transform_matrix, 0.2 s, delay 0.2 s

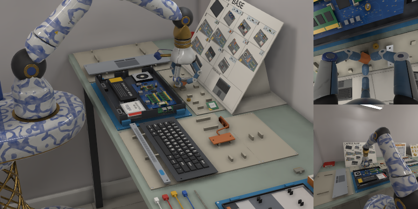R 592 -20 14, -1 1 -100, 71 70 0, 27, tips 0 -22 132, 18 10 132, -19 10 132. Base. Camera -65 -1623 832, 29 84 -46, 94 -34 -3
matrix: -0.701 0.714 -0.005 0.592 0.714 0.701 0.007 -0.020 0.009 0.001 -1.000 0.014; gripper: 0.027; thumb: 0.000 -0.022 0.132; index: 0.018 0.010 0.132; middle: -0.019 0.010 0.132
base: 0.000 0.000 0.000

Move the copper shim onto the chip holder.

matrix: -0.701 0.713 -0.004 0.592 0.713 0.701 0.007 -0.020 0.008 0.002 -1.000 0.005; gripper: 0.012; thumb: 0.000 -0.020 0.131; index: 0.014 0.008 0.130; middle: -0.014 0.009 0.130
